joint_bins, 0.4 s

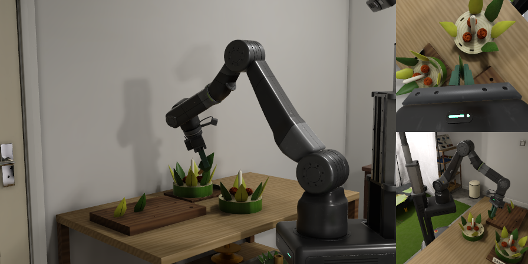R joints 45 46 71 -21 73 -37, 354 -484 170, -35 -14 -93, -4 99 -14, 9. Torso joints 450. Base. Camera 536 1431 533, -8 -99 -13, -100 8 -1

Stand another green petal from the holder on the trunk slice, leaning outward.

131 137 136 96 136 94 19 128 128 128 128
